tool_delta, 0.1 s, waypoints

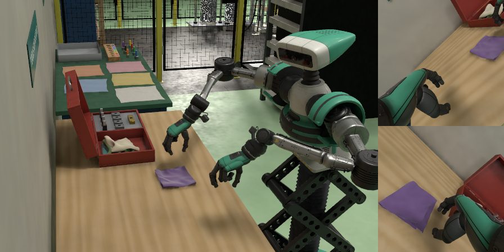R -29 868 1679, 1 100 1, -93 1 -36, 43, tips 15 18 124, 24 76 125, 6 76 125, -10 40 66, -21 39 59. L 145 812 1332, -10 100 0, 99 9 8, 49, tips 15 -15 124, 24 -79 125, 6 -79 125, -10 -40 66, -21 -39 60. Base. Camera 951, 1 41 91, 100 -2 0

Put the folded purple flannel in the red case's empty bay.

R533535503498501498500t500500500i500500500m500500500r500500499l500500499 L500500500500500500499t500501500i500500500m500501500r500500499l500500500 B500501500
